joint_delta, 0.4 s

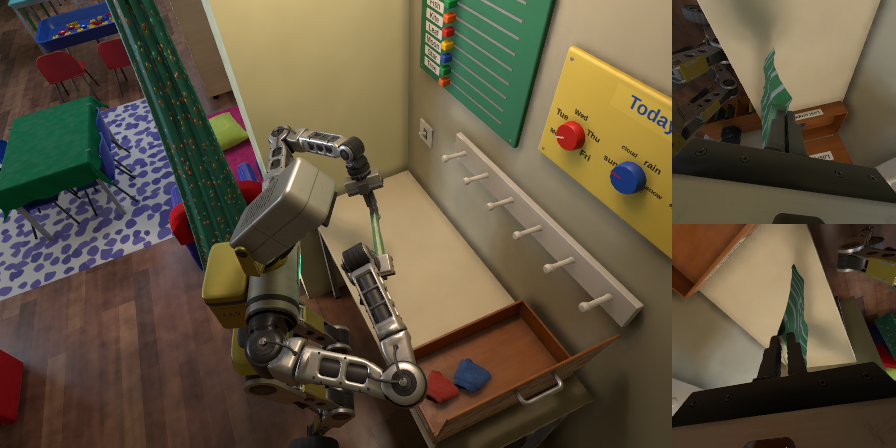R joints 90 22 -75 129 -100 87 15, 316 26 311, 25 33 -91, -97 2 -26, 10. L joints 100 94 -83 134 108 -79 127, 322 279 311, 23 -35 -91, 97 -2 25, 2. Torso joints 399. Base. Camera 288 -614 1284, -7 66 -75, 99 -4 -12

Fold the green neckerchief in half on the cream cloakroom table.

R500500500500500500500496 L500500500500500500500498 B500500500
